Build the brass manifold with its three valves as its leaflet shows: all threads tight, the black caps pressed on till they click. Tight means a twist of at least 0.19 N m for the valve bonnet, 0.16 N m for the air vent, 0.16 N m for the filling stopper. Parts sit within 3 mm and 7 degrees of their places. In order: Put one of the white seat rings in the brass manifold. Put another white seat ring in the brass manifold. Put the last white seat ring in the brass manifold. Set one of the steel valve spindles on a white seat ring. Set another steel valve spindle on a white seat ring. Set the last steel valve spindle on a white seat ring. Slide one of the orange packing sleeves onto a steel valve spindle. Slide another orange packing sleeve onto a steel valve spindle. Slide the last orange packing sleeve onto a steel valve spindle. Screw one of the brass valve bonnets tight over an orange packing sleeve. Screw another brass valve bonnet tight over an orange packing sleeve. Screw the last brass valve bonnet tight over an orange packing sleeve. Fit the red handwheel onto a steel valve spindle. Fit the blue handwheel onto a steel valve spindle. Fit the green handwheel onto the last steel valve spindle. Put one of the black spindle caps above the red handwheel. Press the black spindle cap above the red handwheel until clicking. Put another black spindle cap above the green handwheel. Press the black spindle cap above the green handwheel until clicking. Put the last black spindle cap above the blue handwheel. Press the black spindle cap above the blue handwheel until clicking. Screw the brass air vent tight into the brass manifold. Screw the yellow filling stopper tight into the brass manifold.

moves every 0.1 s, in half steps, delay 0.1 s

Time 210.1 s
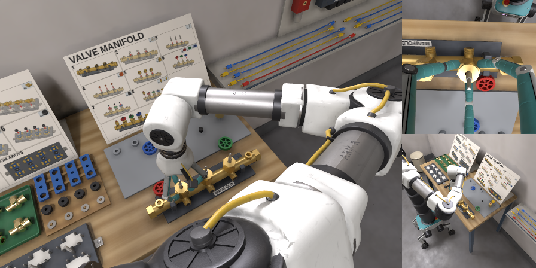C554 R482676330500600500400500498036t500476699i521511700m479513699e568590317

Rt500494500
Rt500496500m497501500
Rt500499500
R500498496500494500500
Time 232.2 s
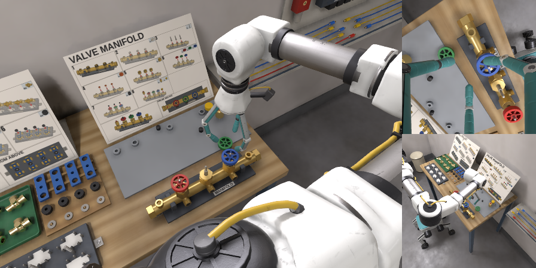C554 R515659361500600500452500412058t500465699i531518700m470518699e582572305

R495592565502498500500t500499500
R498604534
R499592512
R498570502
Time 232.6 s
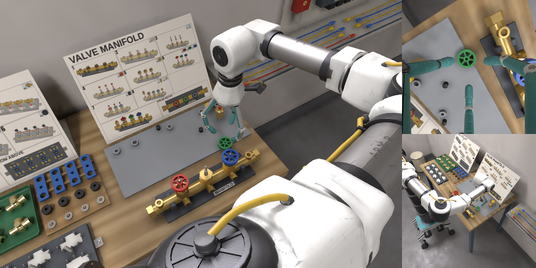C554 R515672375500600499453499412059t500464699i531518699m469518699e575579313

R498540500
R498518498
hold
hold
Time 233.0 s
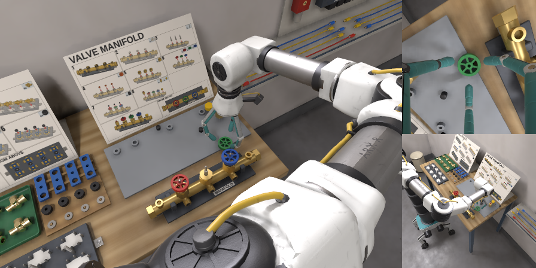C554 R514681376500600500453500412059t500464699i531518699m469518699e573582314

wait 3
R500496496
hold
hold
R500508496
R498522496
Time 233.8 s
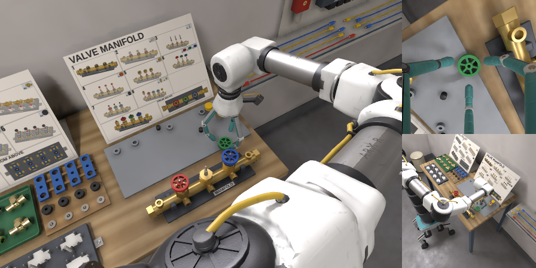C554 R515681376500600500453500412059t500464699i531518699m469518699e574582314

R498532496
R498532496t500502500i498499500m502499500
R500522496t500504500i496497500m504498500
R500512496t500504500
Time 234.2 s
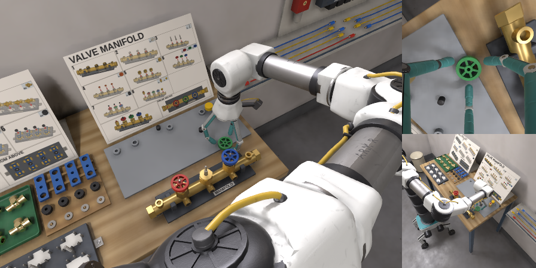C554 R515686375500600500453500412057t500465699i530517700m470517699e573584314

Rt500504500i496497500m504498500
Rt500504500i495498500m504498500
Rt500504500i495498500m504498500
Rt500504500i495498500m504498500
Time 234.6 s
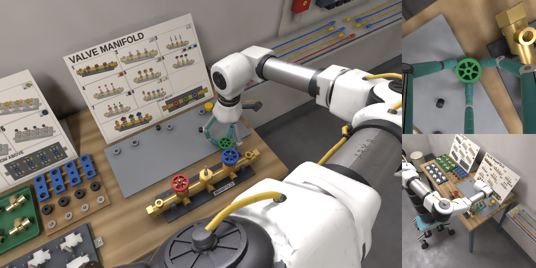C554 R515688375500600500453500412045t500470699i525514700m475515699e573584314

Rt500501500i497498499m502498499
Rt500506498i491495497m509494497
Rt500512497i485491495m516491495
Rt500514497i483490495m518490495
Rt500513497
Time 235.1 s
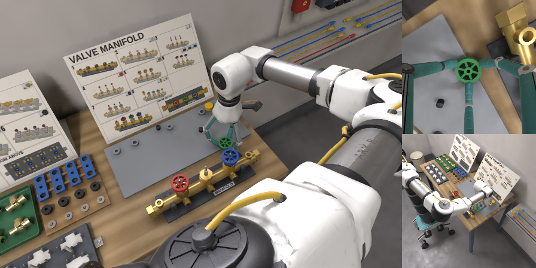C554 R515688375500600500453500412042t500472699i523513699m476514699e573584314

Ri483490495
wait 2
R498482498
R498462498
R498426498
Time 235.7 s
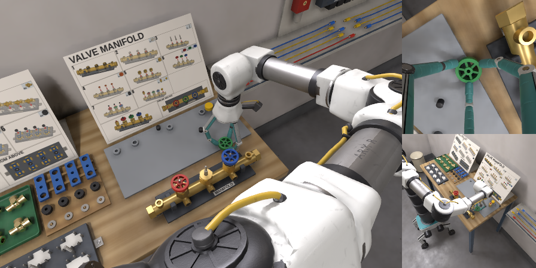C554 R515687375500600500453500412041t500472699i523513699m477514699e573584314

R497398494
R494376487
R489372471
R475390442
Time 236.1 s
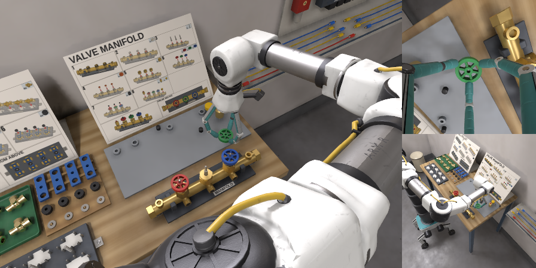C554 R514674375500600500453500412041t500472699i523513699m477514699e575579313

R462416412
R449448387
R444470373
R443484371
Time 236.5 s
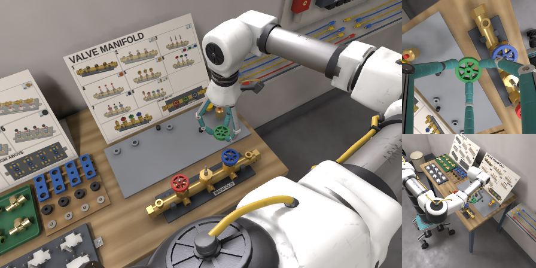C554 R510659364500600501453501412041t500472699i523513699m477514699e579574309

R446490377
R457492400
R468494425
R479496456
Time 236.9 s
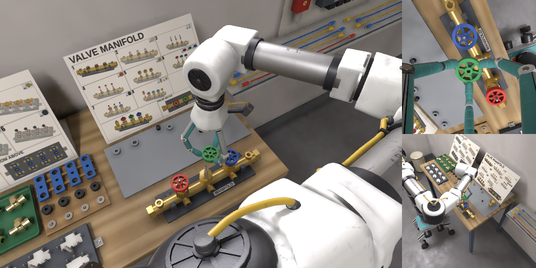C554 R501657345500600501453501412041t500472699i523513699m477514699e581573307

hold
hold
R497496494
hold
